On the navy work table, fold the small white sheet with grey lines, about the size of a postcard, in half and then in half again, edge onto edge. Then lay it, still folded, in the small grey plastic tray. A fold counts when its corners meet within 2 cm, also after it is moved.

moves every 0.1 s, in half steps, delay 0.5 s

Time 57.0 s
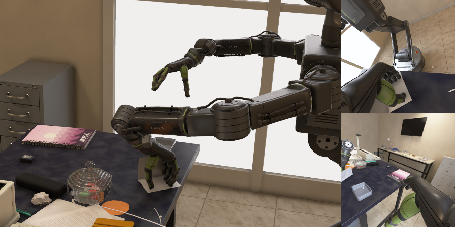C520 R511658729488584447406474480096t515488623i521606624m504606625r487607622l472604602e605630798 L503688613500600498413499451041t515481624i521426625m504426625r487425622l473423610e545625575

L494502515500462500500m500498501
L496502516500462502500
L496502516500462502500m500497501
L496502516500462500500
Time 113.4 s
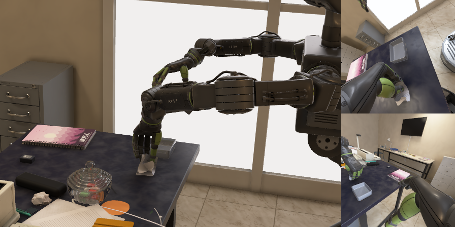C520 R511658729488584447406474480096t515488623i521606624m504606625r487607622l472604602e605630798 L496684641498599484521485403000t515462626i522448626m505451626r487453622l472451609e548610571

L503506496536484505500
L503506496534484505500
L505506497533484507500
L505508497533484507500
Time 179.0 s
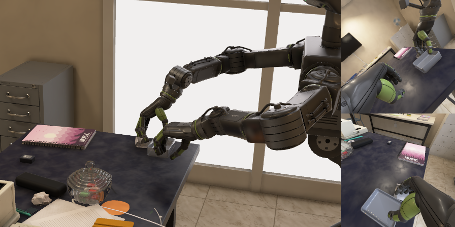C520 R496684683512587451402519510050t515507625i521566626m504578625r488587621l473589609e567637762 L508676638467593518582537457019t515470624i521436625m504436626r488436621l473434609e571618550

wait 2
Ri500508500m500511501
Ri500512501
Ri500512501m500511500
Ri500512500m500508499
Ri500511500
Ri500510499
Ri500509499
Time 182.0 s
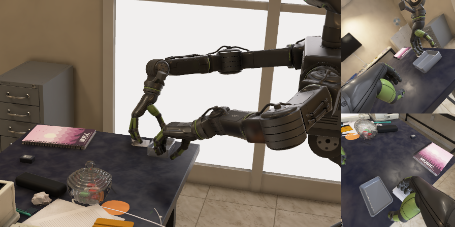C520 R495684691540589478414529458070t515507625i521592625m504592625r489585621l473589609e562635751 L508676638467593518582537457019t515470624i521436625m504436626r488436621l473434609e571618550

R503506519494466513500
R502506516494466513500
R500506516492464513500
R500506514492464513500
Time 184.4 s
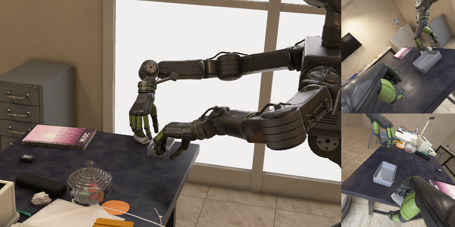C520 R494687700523597489459500409045t515507625i521565627m504569627r487565622l471565611e562639746 L508676638467593518582537457019t515470624i521436625m504436626r488436621l473434609e571618550

hold
R502500502m500496500
hold
hold
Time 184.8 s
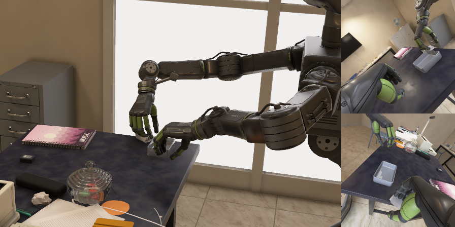C520 R494688700524597490459500409037t515507625i521560626m504560626r488558621l473561609e562639746 L508676638467593518582537457019t515470624i521436625m504436626r488436621l473434609e571618550

hold
hold
hold
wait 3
R502502498503498505500
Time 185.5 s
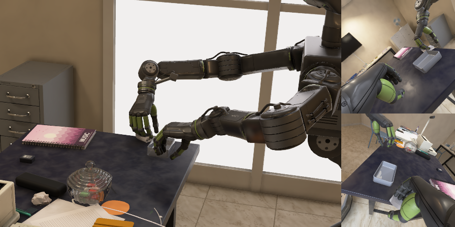C520 R494688700524597490459500409036t515507625i521559625m504557626r488558621l473561609e562639746 L508676638467593518582537457019t515470624i521436625m504436626r488436621l473434609e571618550

R503504494510494516500
R504504490515492521500
R504504488519492521500
R502506488521492521500
R502506490523492520500
R503504494520494513500m500501501
hold
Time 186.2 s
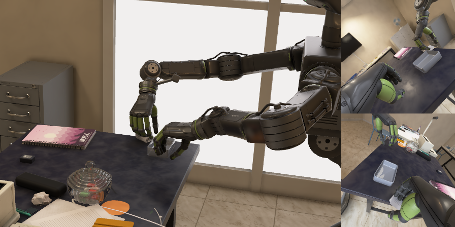C520 R493688699515599496462502407035t515507625i521558625m504555625r488558621l473561609e563640749 L508676638467593518582537457019t515470624i521436625m504436626r488436621l473434609e571618550

R502506500
hold
hold
R500504500495500491500
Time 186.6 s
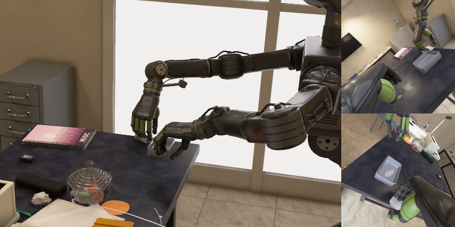C520 R493688697502599512466512407033t515507625i521557625m504554625r488559621l473561609e563639751 L509675638467593518582537457019t515470624i521436625m504436626r488436621l473434609e571618550

R496502497491502482500
R495500495489502480500
R497500495488502484500
R500498498487500492500
R502496502486500500500
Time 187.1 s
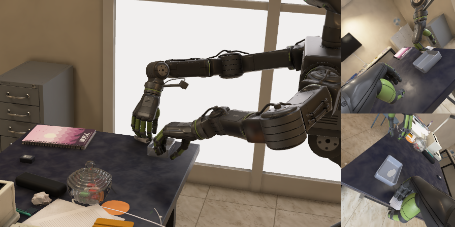C520 R493688697502599512467512407033t515507625i521557625m504554625r488559621l473561609e563638750 L508676638467593518582537457019t515470624i521436625m504436626r488436621l473434609e571618550

R503496505481500507500
R505498507474500510500
R505498507472500510500
R503500507472500510500
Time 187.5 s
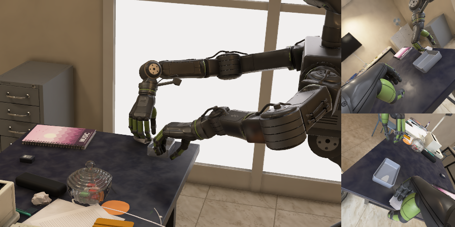C520 R492688695514599503466508406034t515507625i521559625m504554625r488558621l473561609e561638743 L508676638467593518582537457019t515470624i521436625m504436626r488436621l473434609e571618550

hold
R502498502494500501500
hold
hold
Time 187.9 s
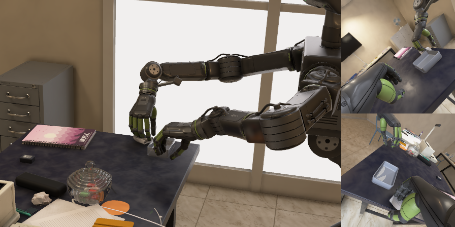C520 R492688696510599488467492406035t515507625i521559625m504555625r488559621l473561609e564643749 L508676638467593518582537457019t515470624i521436625m504436626r488436621l473434609e571618550

R504500501500500502500
R506504503496502510500
R507508505493504519500
R509512507490502525500
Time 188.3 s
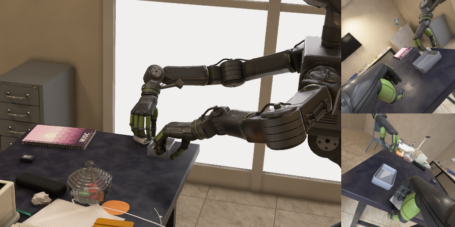C520 R492688696507597478467481407035t515507625i521559625m504555625r488559621l473561609e566646751 L508676638467593518582537457019t515470624i521436625m504436626r488436621l473434609e571618550

R509512507486500528500
R509512509482496526500
R508510511479494521500
R508508513475490516500
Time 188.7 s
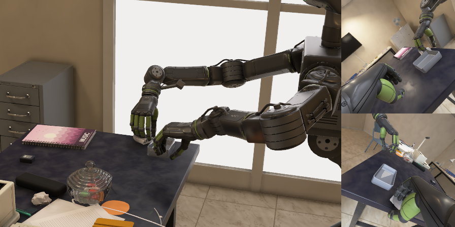C520 R492689696502597476467478408035t515507625i521559625m504555625r488559621l473561609e568649755 L508676638467593518582537457019t515470624i521436625m504436626r488436621l473434609e571618550

R510508516472488514500
R510508516470486514500
R512508516470486512500
R511508518470488512500
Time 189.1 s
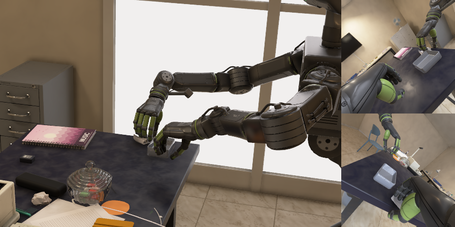C520 R493690696484592465474461411036t515507625i521559626m504557626r488559621l473561609e575658759 L509675638467593518582537457019t515470624i521436625m504436626r488436621l473434609e571618550

R511508518470488512500
R510508516470488512500
R508508513472490510500
R507506509481494507500
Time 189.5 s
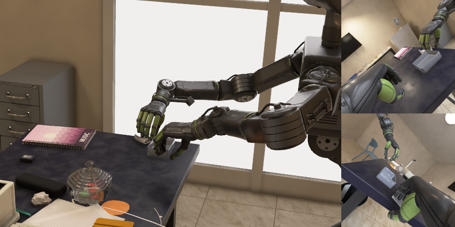C520 R494691699479581445487442420036t515507625i521559626m504557626r488559621l473561609e578663756 L508676638467593518582537457019t515470624i521436625m504436626r488436621l473434609e571618550

hold
hold
hold
R502500502508502499500
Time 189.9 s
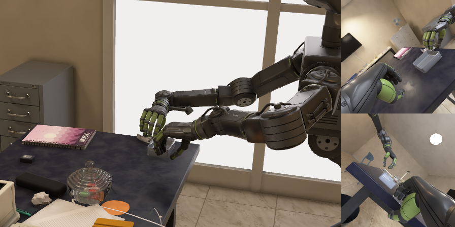C520 R496692701478565427499425434036t515507625i521560626m504557626r488559621l473561609e575663750 L508676638467593518582537457019t515470624i521436625m504436626r488436621l473434609e571618550

R504498503516502500500
R504498503518500499500
R504498503517498497500
R502500502510498498500
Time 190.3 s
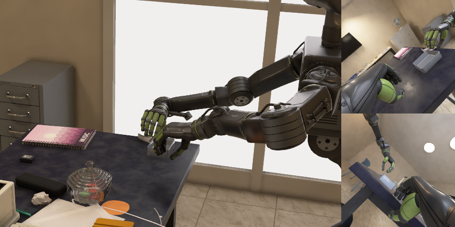C520 R496692702478559423501421439037t515507625i521560626m504558626r488559621l473561609e574662749 L508676638467593518582537457019t515470624i521436625m504436626r488436621l473434609e571618550

hold
hold
hold
Rt502521500
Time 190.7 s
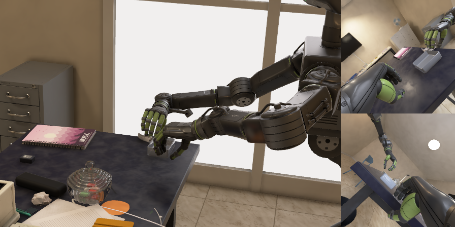C520 R497692703478567429501427431037t515507625i521561626m504558626r488559621l473561609e576663753 L509676638467593518582537457019t515470624i521436625m504436626r488436621l473434609e571618550

Rt501520500
Rt501520500
Rt502518498
Rt503518498
Rt502516497
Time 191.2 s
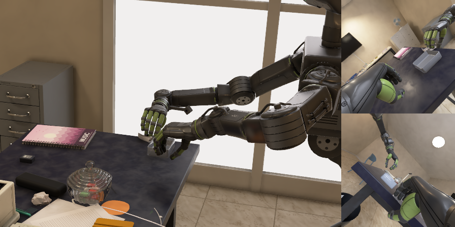C520 R497691703478569431501429429036t516508625i521561626m504558626r488559621l473561609e576663753 L508676638467593518582537457019t515470624i521436625m504436626r488436621l473434609e571618550

hold
hold
hold
hold
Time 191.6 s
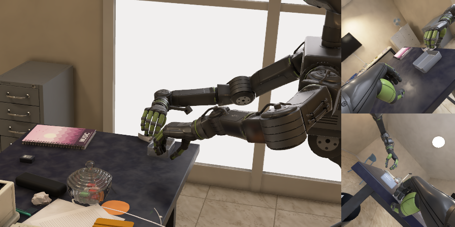C520 R497691703478569431501429429010t518534624i521561626m504558626r488559621l473561609e576663753 L508676638467593518582537457019t515470624i521436625m504436626r488436621l473434609e571618550

R504502501i500493499m500506499r500507500l500507500
hold
Rm500506499r500506500l500507500
Rm500504500r500503500l500504500
hold
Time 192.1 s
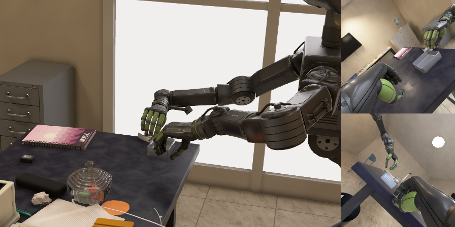C520 R497691703478569431501429429003t519542623i521563626m504558627r488559621l473561609e576663753 L508676638467593518582537457019t515470624i521436625m504436626r488436621l473434609e571618550

hold
hold
hold
hold
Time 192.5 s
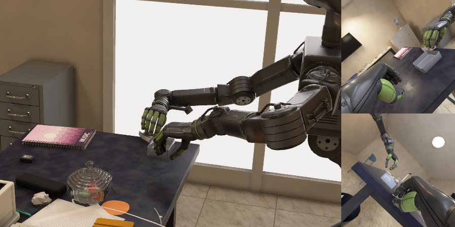C520 R497691703478569431501429429006t519542623i522562627m504566625r488566622l472569609e576663753 L508676638467593518582537457019t515470624i521436625m504436626r488436621l473434609e571618550

R500498498511500496500
R501494496522500489500
R501492494526502486500
R499492492528504486500
R495490491529504484500
R494490489527506482500t500509497e481464505
R490490488525508480500t500513495e476462496
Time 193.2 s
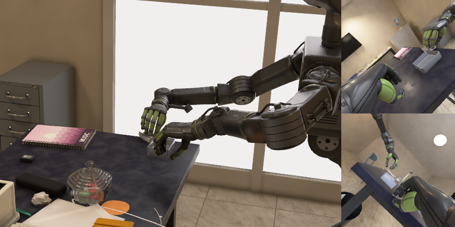C520 R497691703481574436499434425007t519542624i522562627m504566626r488567622l472570609e576662754 L508676638467593518582537457019t515470624i521436625m504436626r488436621l473434609e571618550

R486492488524510477500t500516493e472464486
R482492483520512475500t499518492
R479492479518512476500t498519491
R478496484518514474500t501506497
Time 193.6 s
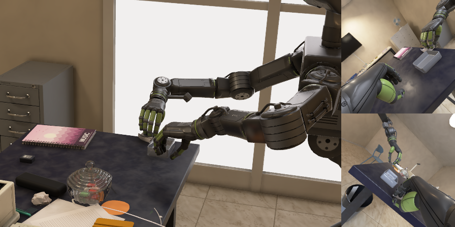C520 R496689702490589455487454412006t518543623i522561627m504566626r488567622l472570609e574657757 L508675638467593518582537457019t515470624i521436625m504436626r488436621l473434609e571618550

R481494489514516474500t502500500
R485498494510516475500t503498501
R488500496507516479500
R496498499504510486500t503500500
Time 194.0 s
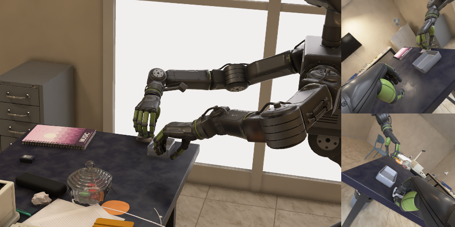C520 R492688699502594467475469408000t517549621i522562627m504567626r488567622l472570609e567649752 L508676638467593518582537457019t515470624i521436625m504436626r488436621l473434609e571618550

hold
hold
hold
Rt501502499m500505500r500507500l500508500
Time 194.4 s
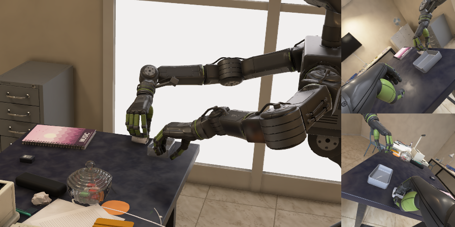C520 R489688697516595474460482410002t518546622i522560627m504566625r488567622l472570609e562641743 L508676638467593518582537457019t515470624i521436625m504436626r488436621l473434609e571618550

hold
Rr500506500
Rm500502500
hold
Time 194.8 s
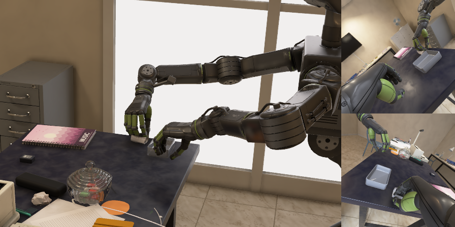C520 R489688698518595474458484411003t518545623i522559626m504566625r488567622l472570609e561641743 L508676638467593518582537457019t515470624i521436625m504436626r488436621l473434609e571618550

hold
hold
hold
hold
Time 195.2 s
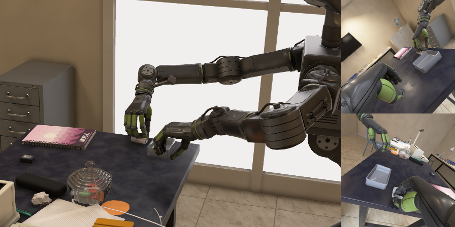C520 R489688698518595474458484411005t519545622i522559626m504571625r488574622l472577609e561641743 L508676638467593518582537457019t515470624i521436625m504436626r488436621l473434609e571618550

R502502498504500501500
R502506498510500500500
R502508498514500498500
R502510498514500498500
hold
R504512501504500499500
R504510503
hold
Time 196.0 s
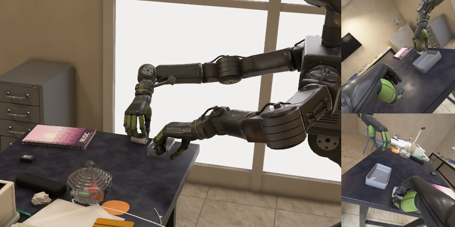C520 R489688697518596480458489410005t519544623i522559626m504571625r488574621l472577609e561640742 L509675638467593518582537457019t515470624i521436625m504436626r488436621l473434609e571618550

hold
hold
Ri499506500
hold
Ri499506500
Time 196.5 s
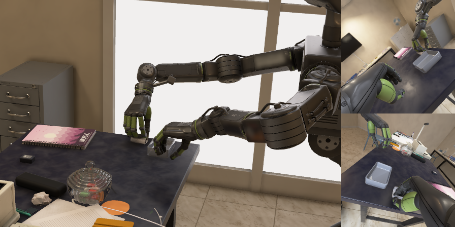C520 R489688697518597483458492410005t519544623i522558626m504571625r488574621l472577609e561639741 L508676638467593518582537457019t515470624i521436625m504436626r488436621l473434609e571618550

Ri499506500
Ri500506500
Ri500507500
Ri500508500
Ri500508500
Ri500509500
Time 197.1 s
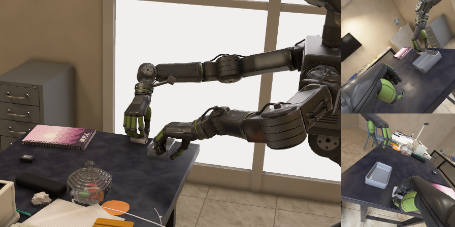C520 R489688697517597483458492410008t519545622i520566626m505571624r488574621l472577609e561639741 L508676638467593518582537457019t515470624i521436625m504436626r488436621l473434609e571618550

Ri501509500
Ri501509500
hold
hold
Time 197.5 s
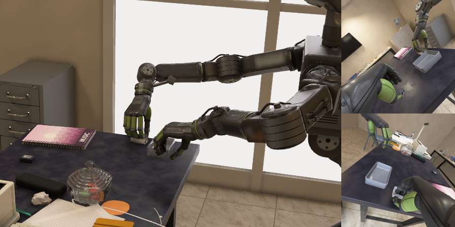C520 R489688697517597483458492410011t519546622i520574626m505571624r488574621l472577609e561639741 L508676638467593518582537457019t515470624i521436625m504436626r488436621l473434609e571618550

hold
hold
hold
Rt503518490
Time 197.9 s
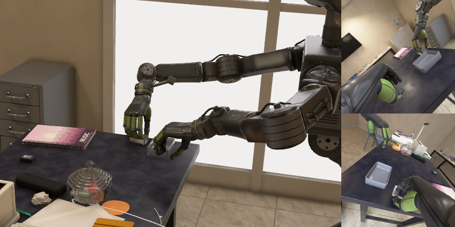C520 R489689697517597483458492410015t519546622i521580626m505573625r488573621l472577609e561639741 L508676638467593518582537457019t515470624i521436625m504436626r488436621l473434609e571618550

hold
hold
hold
hold
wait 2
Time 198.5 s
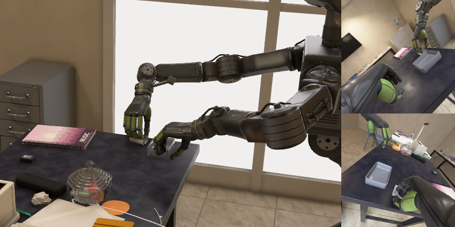C520 R489689697517597483458492410008t521554618i521581626m505573625r488573621l472577609e561639741 L508676638467593518582537457019t515470624i521436625m504436626r488436621l473434609e571618550

hold
hold
R506510503504502501500
R506512501509502507500
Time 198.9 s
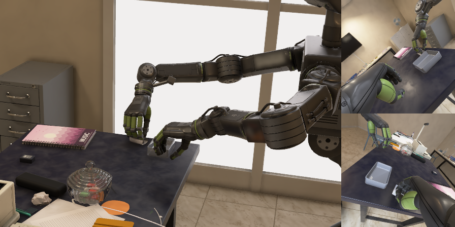C520 R489689697517597483458492410000t522563612i521583626m505574625r488573621l472577609e561639741 L508676638467593518582537457019t515470624i521436625m504436626r488436621l473434609e571618550

R508512501512502512500
R508514503512502516500
R506514503510502512500
R506514503t501500500
R503514505504500501500
hold
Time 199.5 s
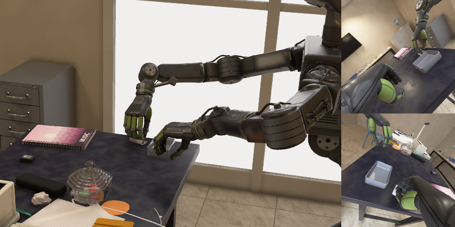C520 R489689697510599488458493410000t522564612i521582626m505573625r488574621l472577609e563642746 L509675638467593518582537457019t515470624i521436625m504436626r488436621l473434609e571618550

hold
R503512505503502496500
R501512504500500490500
R501512506498500484500
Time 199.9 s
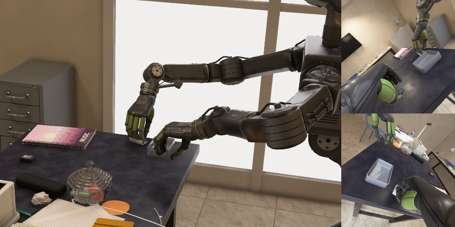C520 R489689697504599490458493410000t522565611i521582626m505573625r488574621l472577609e564644750 L509675638467593518582538457019t515470624i521436625m504436626r488436621l473434609e571618550

R501512504500500488500
R503512505501500494500
hold
hold
